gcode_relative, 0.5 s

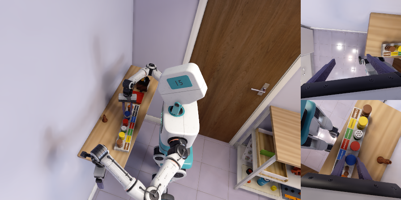R 394 -159 98, -2 24 -97, 99 10 0, 42. L 441 369 235, 0 0 -100, 0 -100 0, 128. Base. Camera 258 752 1335, -2 -65 -76, -99 -7 9

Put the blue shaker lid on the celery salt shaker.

T1 G91 G1 X-0.3 Y0.1 Z-7.3 A0.0 B0.0 C0.0 S33.8
